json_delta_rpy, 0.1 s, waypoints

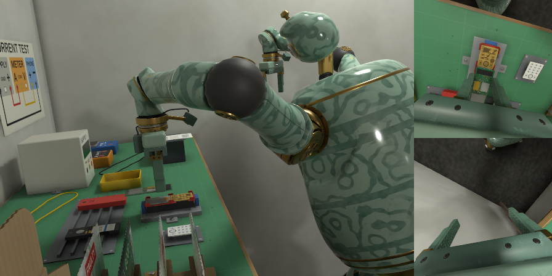R 579 -384 167, 0 0 -100, 0 100 0, 110. L 358 449 71, 0 0 -100, -75 66 0, 39. Base. Camera -296 995 338, 66 -72 -20, -75 -66 -10

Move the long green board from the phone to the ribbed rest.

{"right": {"position": {"x": 0.5, "y": 0.3, "z": 0.0}}, "left": {"position": {"x": 49.3, "y": 53.6, "z": 0.9}, "rotation": {"roll": 0.3, "pitch": 0.3, "yaw": 0.6}, "grip": 0.32}, "base": {"forward": 0.4, "left": -0.1, "turn_left": 0.0}}
